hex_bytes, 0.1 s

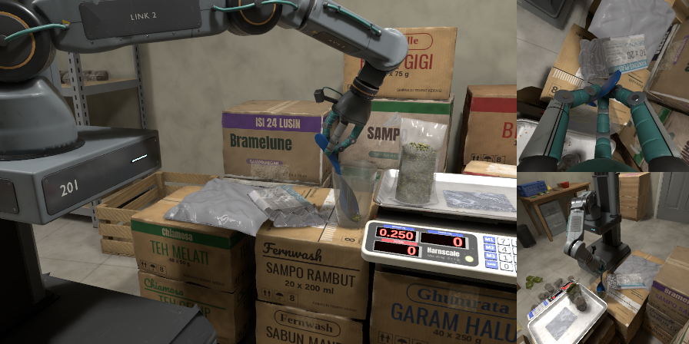R 169 248 967, -39 89 24, 37 -9 92, 0, tips 0 -12 146, 6 4 146, -5 4 146. Camera 826, -1 30 95, 100 2 0

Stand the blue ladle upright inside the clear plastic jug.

800800800800800800E7C800800800800800800800800800
